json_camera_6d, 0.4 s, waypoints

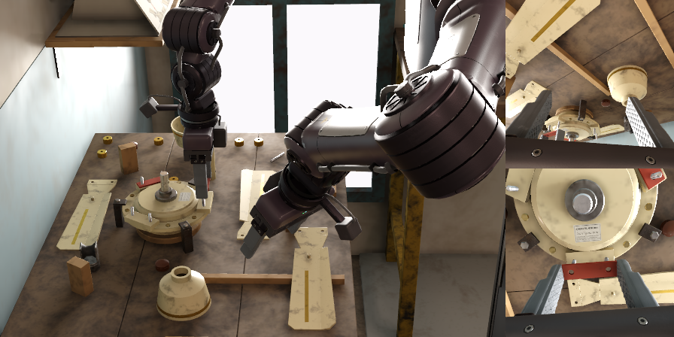R -87 24 1485, 3 86 50, 5 -50 86, 57. L 27 101 1241, -31 57 76, -74 36 -57, 80. Base. Camera 861, -3 -86 -50
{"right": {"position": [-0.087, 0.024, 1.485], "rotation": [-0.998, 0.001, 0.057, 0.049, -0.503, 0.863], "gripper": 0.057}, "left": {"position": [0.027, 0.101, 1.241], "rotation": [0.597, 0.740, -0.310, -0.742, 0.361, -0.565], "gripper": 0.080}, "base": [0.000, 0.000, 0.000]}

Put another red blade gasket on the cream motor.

{"right": {"position": [-0.087, 0.025, 1.486], "rotation": [-0.998, 0.001, 0.057, 0.049, -0.503, 0.863], "gripper": 0.046}, "left": {"position": [0.027, 0.101, 1.242], "rotation": [0.597, 0.740, -0.311, -0.742, 0.360, -0.566], "gripper": 0.080}, "base": [0.000, 0.000, 0.000]}
